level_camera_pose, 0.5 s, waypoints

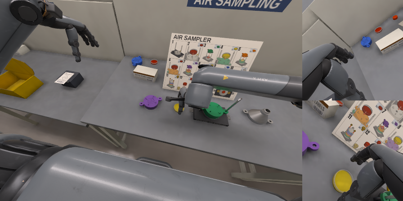R 158 445 299, 1 100 0, 23 0 97, 90, tips 17 -7 123, 28 98 126, 6 102 124, -13 40 67. L -267 219 411, 0 100 0, -21 0 -98, 96, tips 17 13 122, 29 -106 123, 6 -107 125, -18 -107 121. Base. Camera 496, 0 81 58, 100 0 0
R539611325501600500523500597090t500500500i500500500m500500500r500500500 L433555353500600500479500402096t500500500i500500500m500500500r500500500 B500500500

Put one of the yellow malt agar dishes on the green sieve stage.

R540619325501600500523500597076t500507500i500496499m500491500 L433555353500600500480500402096
